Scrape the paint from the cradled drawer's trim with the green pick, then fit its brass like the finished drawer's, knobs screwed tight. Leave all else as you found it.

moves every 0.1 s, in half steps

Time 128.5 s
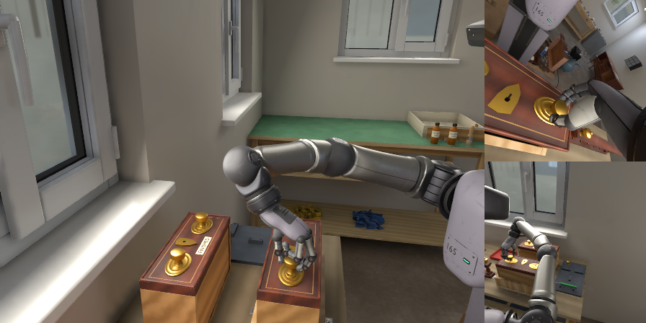C520 R522601395501600499588499453025t514520605i520558605m505557605r492534555e553570452

Rt502533486i498485495m500486494r500500497
Rt502531487i498484495m499485494
R503498500502508501500t501528489i498486496m499487495r500500498
R503498500502544501500t501524491i499488496m499489496r500500498
R501498498502588501500t501520493i499490497m501491497r500500498e506494599
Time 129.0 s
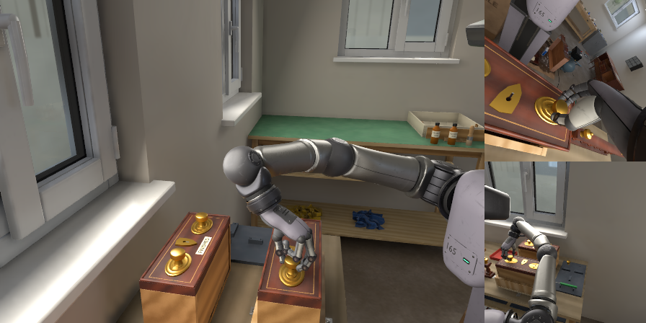C520 R522601395500600500586500449022t513522604i520557605m504557605r492534552e553569454

R501498498500620500500t500516495i499493498m501493498r500500498
R503498500499636502500t500513497i499494499m500495499r500500498
R503498500497642500500t500511497i499495499r500500498
R501498498497644500500t500510498i499495499m500495499r500501498e551446599
R501498498497644500500t501509498m500496499
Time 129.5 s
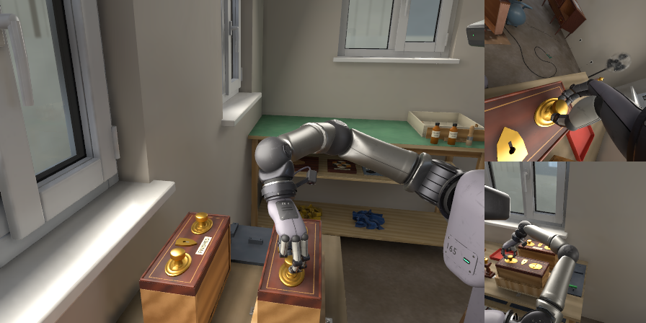C520 R523601395499600501513501401024t512521604i520558605m505557605r492534549e559563477

R503498497497642500500t501510498m500495498
R503498497497640500500t501512497m500494498r499501499e567390498
R503498497497638500500t502514497i499494499
R503498497497640500500t502515496m500493498e570384428
R501498498496642502500r500501499
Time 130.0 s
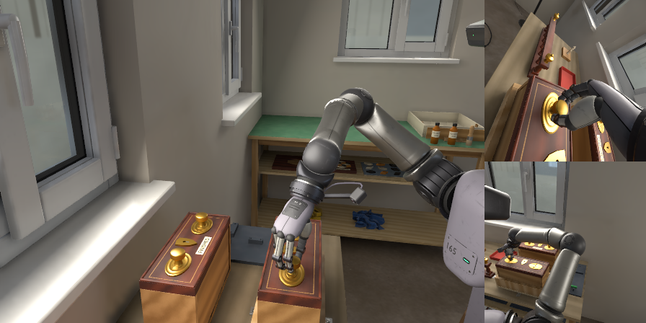C520 R523601395501600501426501433024t512521605i520557605m505557605r491536547e572542476

R501498498497644503500t503514496
R500498500500644503500t504513497m500493498e551438363
R500498500500646503500t504512497m500494498
R501498498502646501500t503511497e519492360
R500498497502646501500
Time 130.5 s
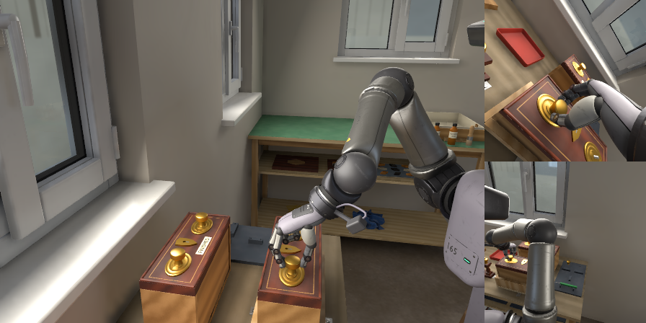C520 R523601395501600500404501527024t514521605i520557605m506557605r491536546e581530450

R500498497502644501500t501511497i499495498m499495498
R503498497502642501500t501513497e484552388
R504498498502632501500t501511498i499496499m500496499
R504498498500562500500t501504499i500499500m500499499
R504498498500476500500t501499500i500500501m501500500e506488515
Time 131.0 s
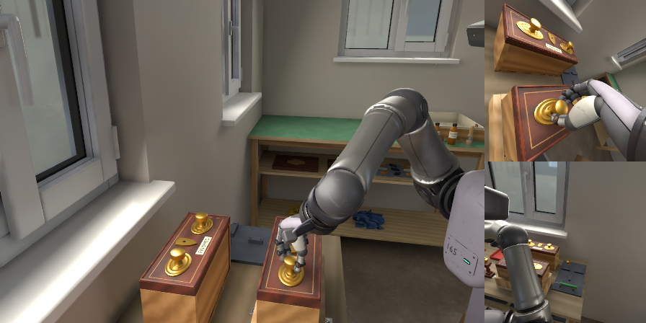C520 R522601395500600500461500592025t512520605i520557605m505557605r491536546e579538430

R503498500500406500500t501497500i500502500m500502500
R503498500499372502500t501496500i500503500m500503500e519450596
R504498498500360500500t500496500i500504500m500504500
R504498498500358500500t500496500i500504500m500504500r500498503e499476629
R505498497500356500500t499498500r500499504
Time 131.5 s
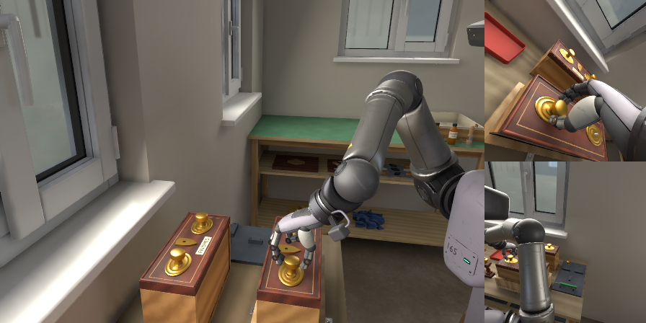C520 R522601395501600501407500538034t513515605i520562606m505562605r491536547e582530447

R504498498499356502500r500500505
R504500498499356502500r500499505e460546643
R503498500499358502500t500501500r500499504
R500498500499360502500r500499503
R499498502499362502500r500499502
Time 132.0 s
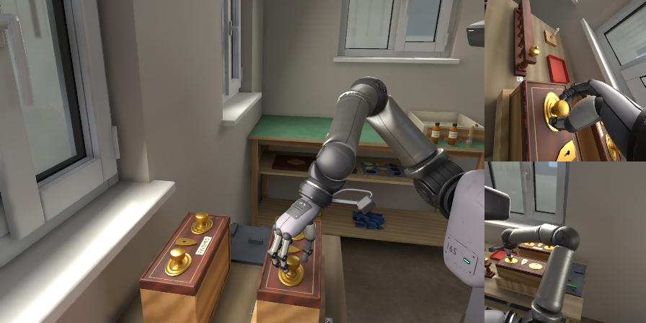C520 R523601395501600501418501443035t513515605i520563605m505563605r491534554e574539474

R497498500499362502500e428626565
R497498500499360502500
R497500500499358502500
R499500502497356500500
R501500498497354500500
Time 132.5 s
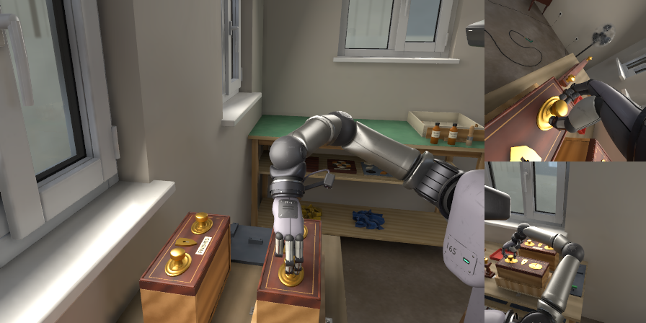C520 R522601395500600502500502400035t513515605i520563605m505563605r491534555e560561479

R503498497497354500500t500503500i500497500m500498500e452556395
R504498495497354500500t500505500i500495500m500495500
R504500498497358500500t500505500i500495500
R504500498497392497500t500505500i500495500m500495500
R504498498498436499500t500508498i499495499m500496499
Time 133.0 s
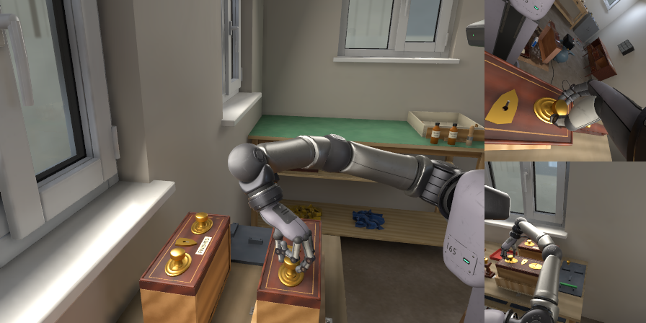C520 R522601395500600500582500443027t513519605i520558606m505558605r491534555e553569456

R506498499500472500500t502525492i498488497m499490496r500501498
Rt504538482i497482493m499484492r500500497
Rt503534485i498484494m499486494
Rt502531487i498483495r500500498
R503496500502516501500t502527490i499486496m500488496r500500498
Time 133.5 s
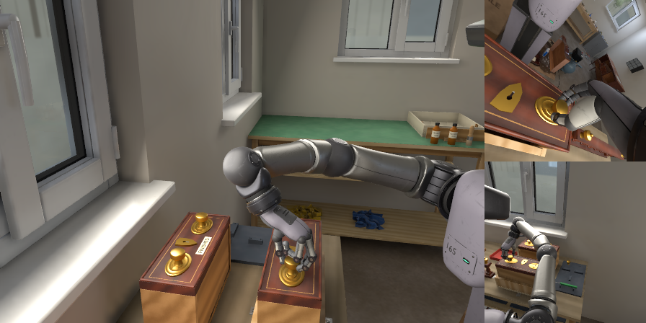C520 R523601395500600499589499454022t513522604i520557605m504556604r491534552e553570452

R501496498502556501500t501523492i499488497m501490497r500500498
R501498498502598501500t500518494i499491497m501493498r500500498e509490606
R503498500500626500500t500513496i499493498m500495498r500501498
R503498500498638499500t500509498i499495499m500496499r500501498
R501498498497640500500t501507498i499496499m500497499r500501498e543458614
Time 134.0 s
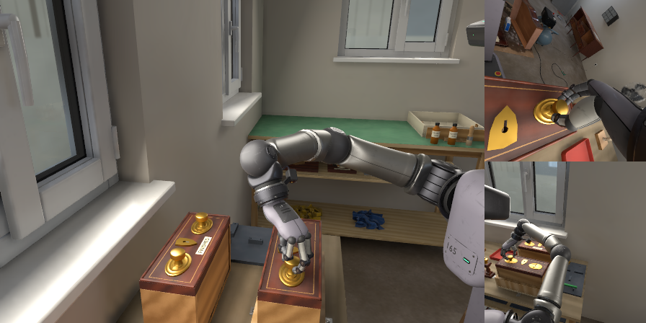C520 R523601395500600501546501411024t512521604i520557605m505558605r491535549e556566470

R501496498497642500500m500496499
R501498498497642500500t502510498i499495499m500495499r500501499
R501496498497640500500t502515496i499492498m500493498e564404527
R503496497497638500500t503522493i498488497m499490496
R503498497497636500500t503523493
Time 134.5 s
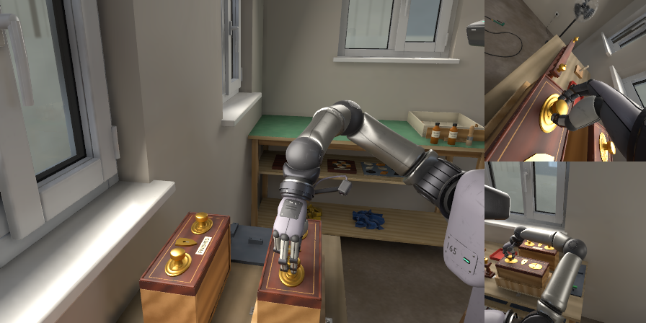C520 R523601395500600502452502412023t512521604i520557605m505557605r491536548e567550481

R501498498496638502500t503522493e573382418
R501496498499642502500t503521493i499490497m500491497r500501499
R500496500499644502500t503519494i499491497e562420372
R500496500500644503500t503516496i499491498m500493498
R500496500500644503500t503515496i498492498m500493498e535472360
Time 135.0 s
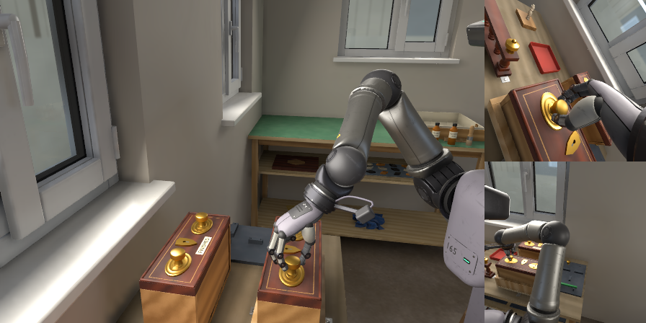C520 R523601395501600500401501490023t512522604i521557605m505557605r491537547e580531460

R501496498500644503500t503513496i498493498m500494498
R501498498500644503500t503512497i499494498m500495499e505518369
R503498500502642501500t502511498m500496499
R503498500502642501500t502513497m500495499
R504498498502614501500t501510498i499496499m500497499e477554418
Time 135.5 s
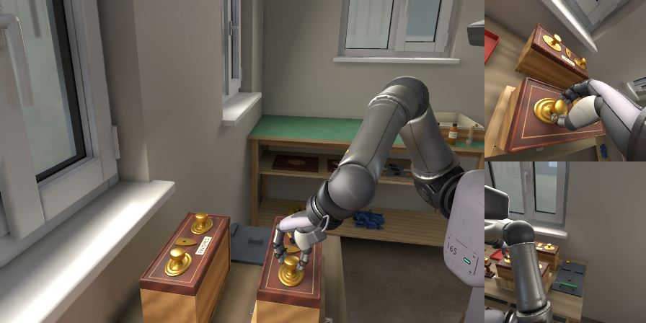C520 R522601395500600500438500579024t512520605i520556605m505557605r491537547e581534434

R504498498502536501500t500503500i499499500m500499500
R504498498500452500500t500499500i500501500m500501500
R503496500500394500500t501497500i500502500m500502500e520454576
R504498498500368500500t500496500i500504500m500504500
R504498498500360500500t500496500i500505500m500505500r500500501e506466622
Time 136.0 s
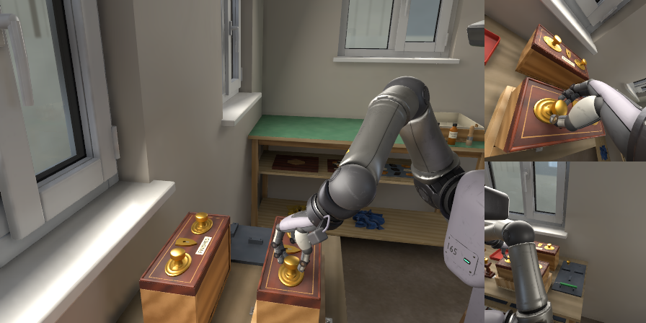C520 R522601395500600500423500564029t512518605i520559605m505560605r491537547e582532439

R504500498500358500500r500499504
R504498498500358500500
R504498498499358502500r500499504e465528643
R504498498499358502500r500499504
R503500500499358502500r500499504
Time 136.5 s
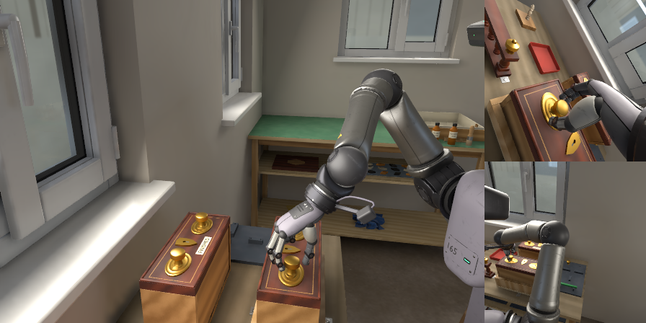C520 R523601395501600500404501471036t512515605i520563605m505563605r491535552e578533466

R500500500499362502500r500499503e431608614
R497498500499364502500r500499502
R496498502499362502500
R497498503499360502500
R499498502499358502500
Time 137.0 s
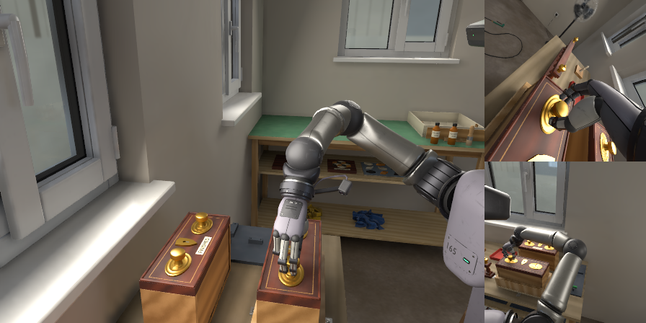C520 R523601395501600501469502405036t512515605i520563605m505563605r491534555e564555481

R500500500496356502500e441584446
R503500497497354500500
R503500497497354500500t500506500i500495500m500495500
R503498497497356500500
R505498497498366499500t500506500i500495500m500495500
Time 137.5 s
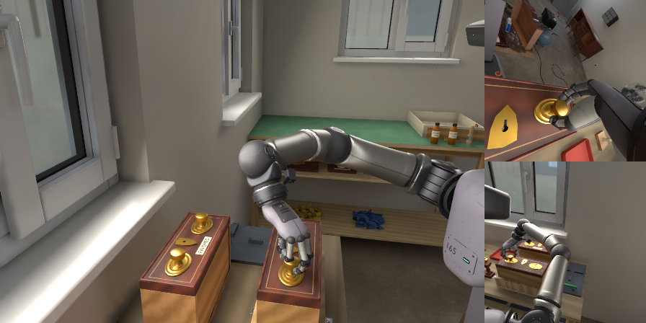C520 R522601395499600501563501422029t513518605i520560605m505560605r491534555e554567465

R505498497498406499500t500505499i499497500m500497499
R504498498498448499500t502519495i499491498m500492497r500500499
Rt503532487i498485495m500486494r500500497
Rt503534486i498484495m500486494
Rt502531487m500485494
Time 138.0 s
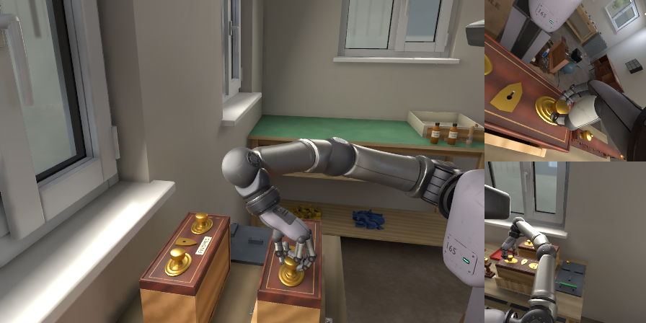C520 R522601395501600499589499454022t514522604i520557605m505557604r491534553e553569452

Rt501527490i498487496m500487495r500500498
R503498500502526501500t500522492i498489497m500490497r500500498e499504530
R503498500502566501500t500518495i499492498m500492498r500500498
R503498500502604501500t500513496i499494498m500494498r500500498
R503498500500624500500t500510498i499496499m500496499r500501498
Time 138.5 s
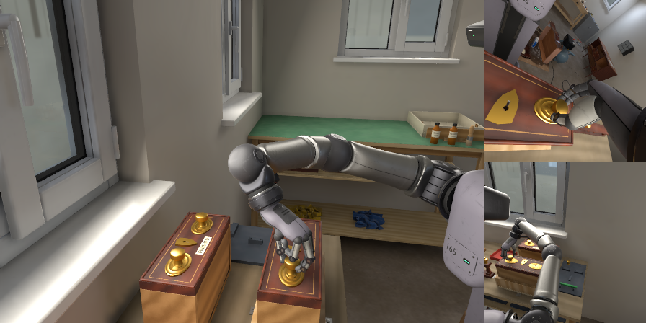C520 R522601395500600500573500432023t513521605i520557605m506557605r491534550e554568461

R503498500500632500500t500507498i499497499m499497499r500501498e531472622
R501498498498634499500
R501498498497636500500t501509498i499496499m500495498r500501499
R501498498497636500500t502514497i499493499m500493498
R501498498497634500500t503520494i498490498m500490497e564406527
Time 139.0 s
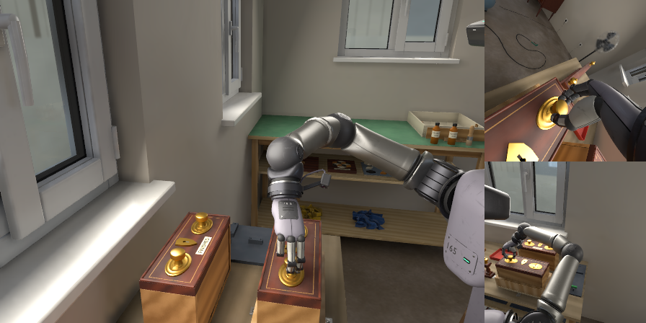C520 R523601395500600502489502401024t513521604i520557605m505558605r491535548e562559480

R503498497497634500500t503522493i498489497m499489496r500501499
R503498497497634500500t502520493i498490497e571382455
R501498498497636500500t502518495i499491498m500491497
R501498498499636502500t502516496i499492498m501492498e570396397
R500496500499636502500t502515496i499493498m501493498
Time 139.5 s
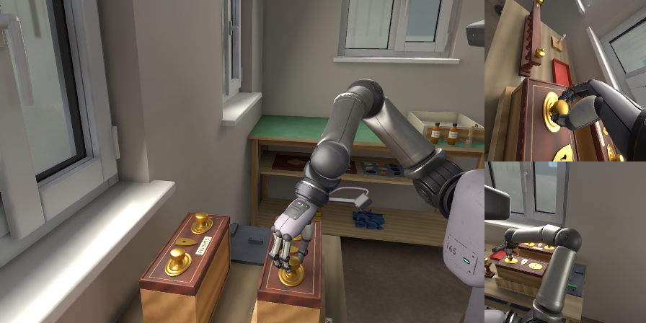C520 R523601395501600501414501449023t513522605i520557605m505557605r491536547e575537471

R500498500500636503500t502513496i499494498m500494498
R500498500500638503500t502511497i499495498m500495498e540466364
R500498500500638503500t502509498i499496499
R501498498500636503500t502510497i499495499
R503498500500584503500t501505499i500498500m500498500e504512423
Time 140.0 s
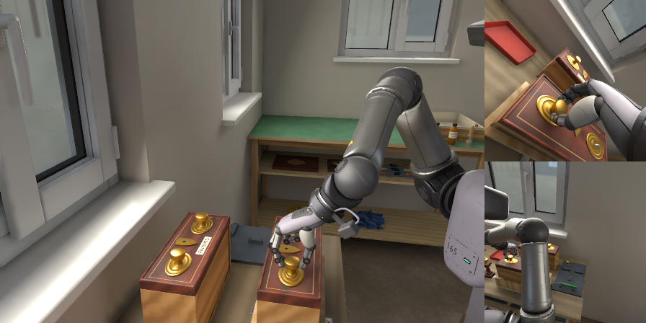C520 R522601395500600500409500541024t514521605i520557605m505557605r491536547e583529445

R504498498502504501500t499500500i500501500m500501500
R503498500500432500500t500499500i500502500m500502500
R503498500500392500500t500497500i500503500m500503500e490492603
R503498500500376500500t500496500i500504500m500504500
R504498498500370500500t499496500i500504500r500499502
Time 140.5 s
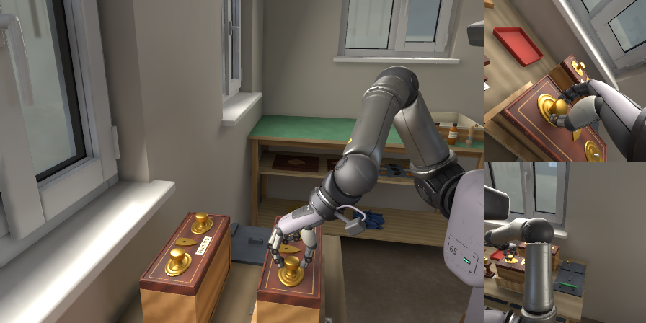C520 R523601395500600501401500510030t514518605i521561605m505561605r491536547e582529454

R503500500500370500500r500498505e454548634
R503498500499370502500m500501500r500498505
R500498500499370502500m500501500r500498505
R499498502499370502500t500502500i499499500m500499500r500499505
R497498500499370502500t500506500i499495500m500495500e430622566
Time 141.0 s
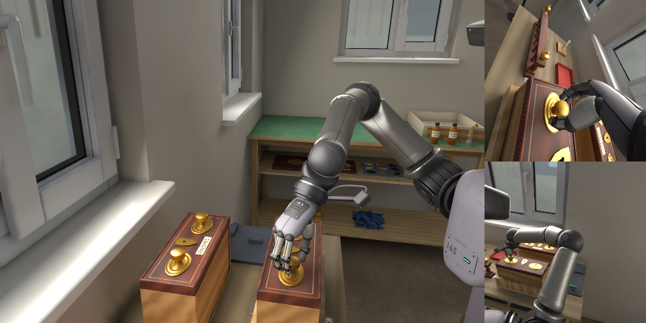C520 R523601395501600501431501428035t513515605i520563605m505563605r491533553e571543477

R497500500499370502500
R499500502497394500500t500505500i500495500m500495500
R500500500496432502500t500504499i500498500m500498499
Rt501521493i499491497m500491496r500500498
R504498498t503535484i498483494m499484493
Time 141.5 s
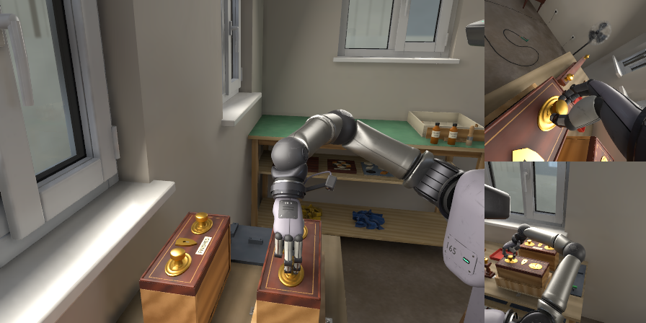C520 R522601395500600499488500401025t514521604i520558605m505558605r491534555e562559481

Rt503536483i498482494m499483493r500500497
Ri498482494m500482493
Rt503533485m501483493r500500498
R503496497500508500500t502527489i498486496m501487495r500500498
R503498497503540500500t501523492i499489497m499489496r500500498
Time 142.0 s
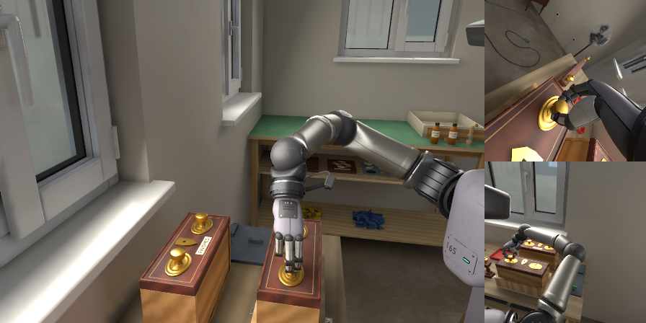C520 R522601395500600499488499401022t514522604i520557605m506557605r491534552e562559482

R503498497503574500500t500518494i499492498m499492497r500500498e534444502
R503498497502600501500t500513496i499494498m500494498r500500498
R503498497499606502500t501516495i498493498m500492497r500501498
R501498498497600500500t504530488i498486496m499485494
R500498500497590500500t507541478i497480492m499479490r500501499e551420448
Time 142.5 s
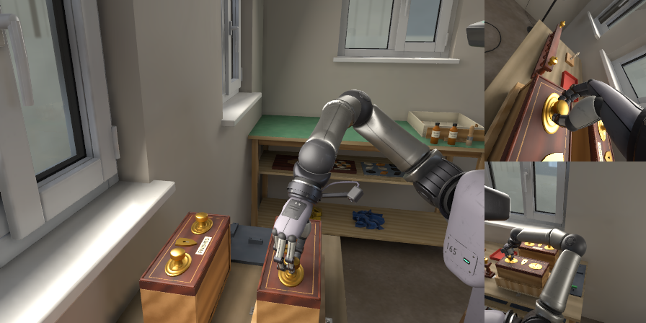C520 R523601395500600501434500424023t510522604i520556605m505558605r491534549e571544478

R500496500499582502500t508541478r500501499
R500496500500578500500t508541477i497479492m499477489
R500498500500576500500r500501499
R501498498500576500500t509541477i496479492r500501499e531460427
R501498498499574502500t510540478i495481493
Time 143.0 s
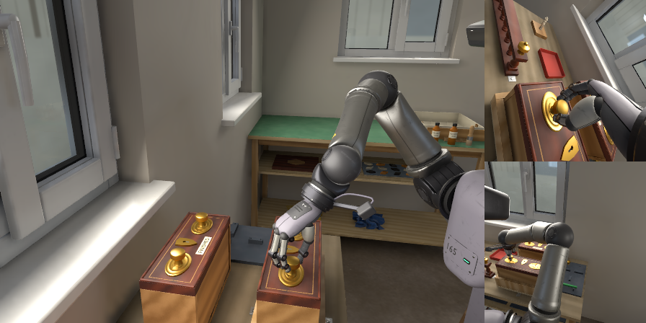C520 R523601395500600500405500470021t509523604i523554605m510558605r491536548e579532465

R503498500499574502500t511537481i495483494m494479491
R503498500500574500500t511534484i495485495m495481493
R502498501500574500500t511531486i495486495m496483493
R502498501500574500500t509529487i496486495e510498428
R503498500500574500500t508528488i497486495m499484493
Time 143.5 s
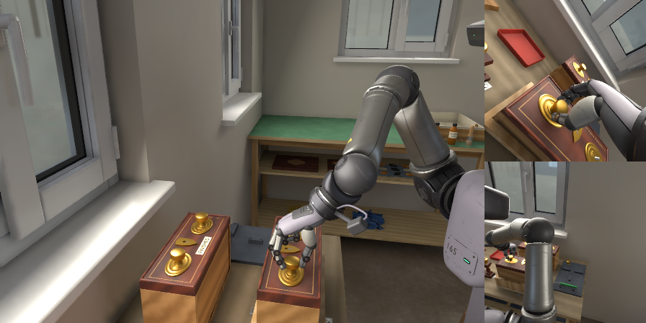C520 R523601395500600500402500521022t513523604i521556605m505557605r491536547e583529450

R501498498500576500500t508528489i497486495m500485494
R503498500500570500500t508529488
R503498500500550500500t508531487i497485495m499484494
hold
Rm499483493
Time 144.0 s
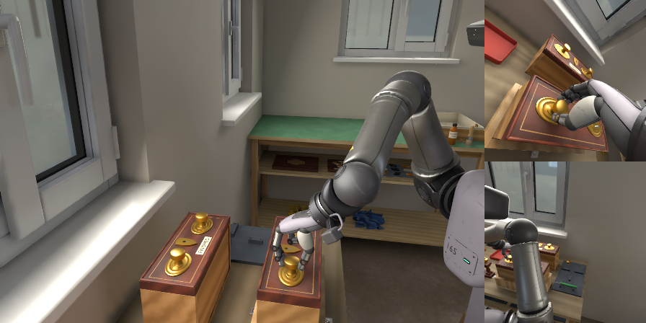C520 R522601395500600500419500558022t511523604i521556605m504558605r491536547e584530439

Rt510531486
Ri496484494
Rt510530487i497485495m500484493
R503498500500498500500t505515496i498493498m500492497
R503498500500496500500t500499500i501500500m499500500
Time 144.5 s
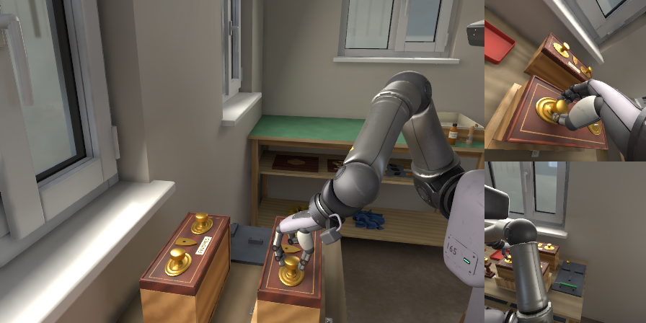C520 R523601395500600500419500559022t511522604i521556605m505558605r491536547e584530439

R503498500500492500500t500498500i500502500m499502500
R503498500500492500500t500498500i500503500m500503500
R502496501500492500500t501497500i500504500m500504500
Rt501492500i500507500m500507500r500499502e495502509
R500498500t501494500i499506500m500504500r500498505
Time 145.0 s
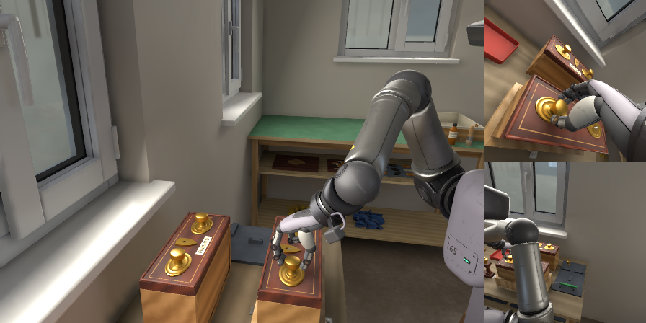C520 R523601395500600500416500555032t511518604i521561605m505563606r491536548e584530440

Rt501496500i499503500m501501500r500498506
Rt501500500r500499505
Rr500500504
hold
hold
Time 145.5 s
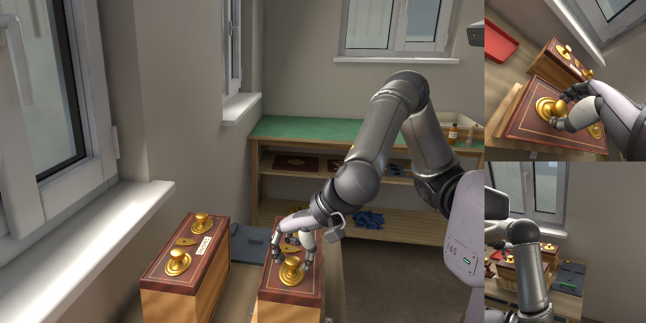C520 R523601395500600500416500554037t512514604i520564605m506564606r491534555e584530441

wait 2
Rt500505500i500495500m500494500
R502500501t500509500i500491500m500491500
Rt501512498i499494499m499494498r500500499
R500500500t500502500i499497500m500496500r500499500
Rt500506499i499496500m500495499
Rt502522493i499488497m500487496r500500499
Rt505537483i498480493m499480491r500500497
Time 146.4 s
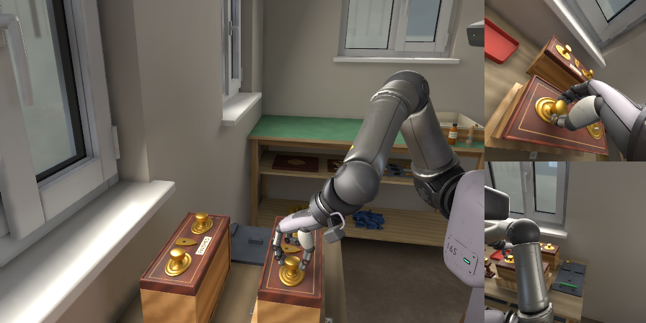C520 R522601395500600500416500554024t512520604i520557605m506557606r491533555e584530441

Rt506542477i497479491m499479489
Rt506542477i497478491m498478489
R501500498500502500500r500500498
Rr500500498
R500500497500502500500t503539480i494482493m494480490r500500498
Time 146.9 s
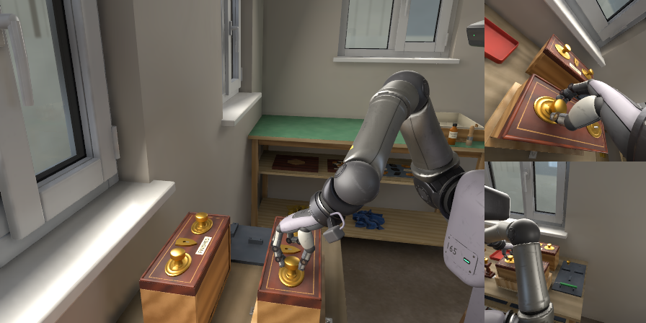C520 R523601395500600500417500555021t514521604i525554605m510556605r491534551e584530441

R500500497500506500500t502534485i493486495m494482492r500500498
R500500497500524500500t502529488i494488496m494484493r500501498
R501500498502542501500t502526490i495489496m495486494r500501498
R503500500502558501500t504524492i497489497m498487495r500501498
R503500500500566500500e485528452
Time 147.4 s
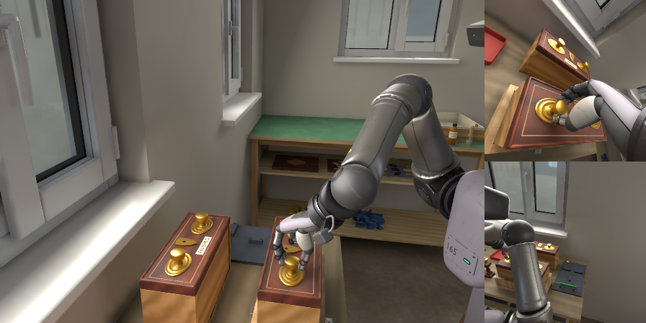C520 R522601395500600500428500570022t509522604i521555605m505557606r491535548e583532436

R503498500500570500500t508527490i498488496m499485494r500501499
R503500500500566500500t511529489i497488496m499484493
R504498501500548500500t513529489m499483493r500501499
Rt514530488i497488496m499482492
Rt515531487i497487496m498481492
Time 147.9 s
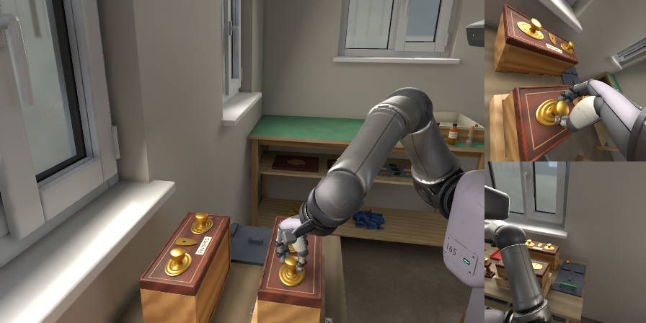C520 R522601395500600500459500591021t506522604i521554605m506558606r491536547e581537428

hold
Rt516531487
hold
R503498500500500500500
Rt517531487i497487495m500482492
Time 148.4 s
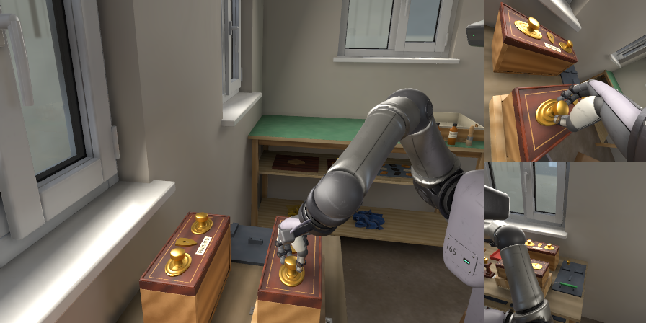C520 R522601395500600500461500592021t507522604i521554605m504557606r491536547e581537428

hold
hold
R503498500500500500500
hold
hold
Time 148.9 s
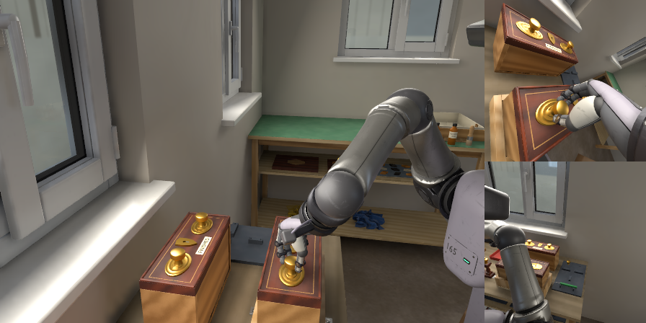C520 R522601395500600500459500591021t509522604i521554605m504557606r491536547e581537428

Rt516531486i496486494
Rt513526490i497488496m501486494
Rt506510498i499495499m500494498
R504498501500500500500t499499500i501500500m500501500
R504498501500496500500t499498500i500502500m499502500
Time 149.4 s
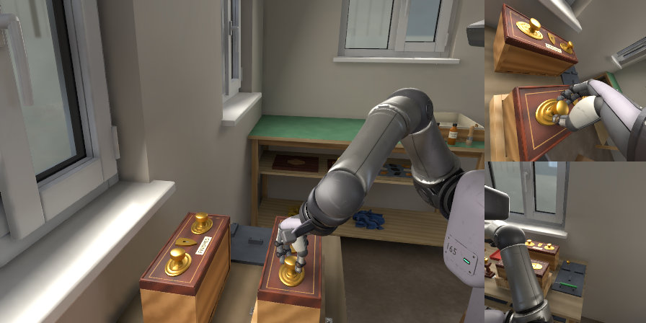C520 R522601395500600500459500591024t508520604i522555605m504559606r491536547e581537428

R504498501500494500500t500497500i500503500m499503500
R504498501500494500500t500496500i499504500m499504500
Rt502493500i499508500m500506500r500499503
Rt503495500i498508500m501503499r500499504
Rt503497500i499505500r500499504
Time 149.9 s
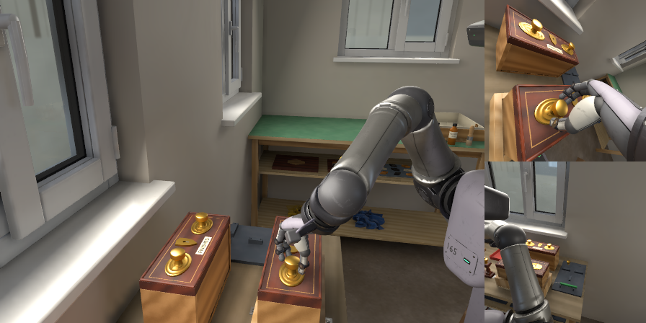C520 R523601395500600500456500590038t510514604i521564605m504564605r491535550e581537429

Rt502500500i499501500m502500499r500499505
Rm501500500r500499505
R500486500t501496500i500504500m501505500
R499462502500496500500i500504500
R490440518500488500500
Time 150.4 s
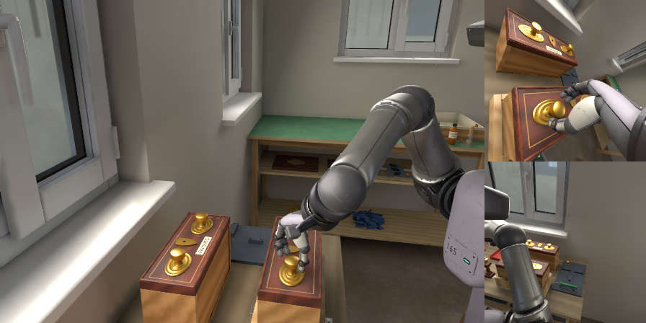C520 R522598395500600500455500589045t512511604i520568605m505568605r491534555e582536429

R473432548500474500500
R456438578500462500500e505466582
R441456602500454500500e498470602
R433474616500450500500e494478614
R429490620500450500500e492488616
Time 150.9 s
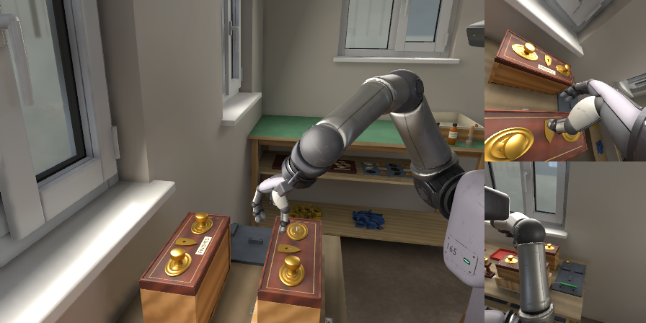C520 R512588412500600500432500574046t512510604i520568605m505569605r491534555e582530445

R429502620500448500500e490498616
R429510620502448501500e488508615
R429516620502448501500e487520613
R429522620502450501500e485530612
R430528619500450500500
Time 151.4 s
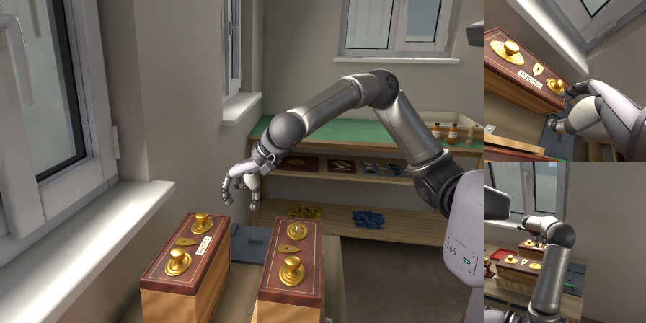C520 R497591437500600500411500545046t512510604i520568605m505569605r491534555e580532468

R432534617500450500500
R432542617500450500500
R433546616500448503500
R434554611500448503500
R436560608500448503500
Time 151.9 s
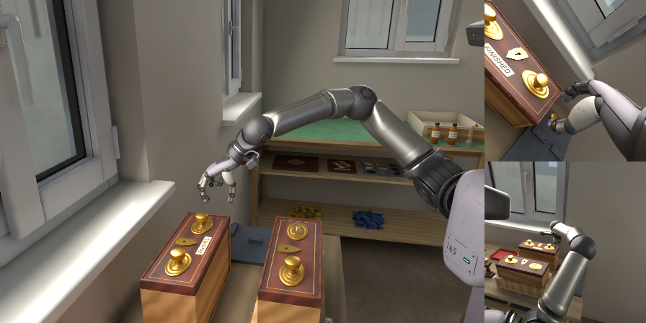C520 R483600460501600500401501511046t512510604i520568605m505569605r491534555e576544487

R439570605502450501500
R441580599502450501500
R449592590502450501500
R456606578500450503500
R469608560500452503500
